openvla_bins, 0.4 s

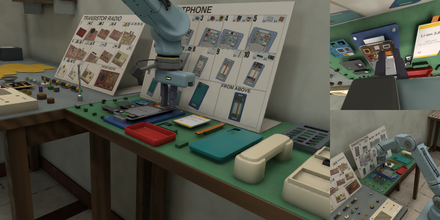R 2 -21 741, -5 96 28, 72 23 -66, 17. Camera 222, 4 -96 -28

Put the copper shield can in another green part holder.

129 128 127 128 128 128 22
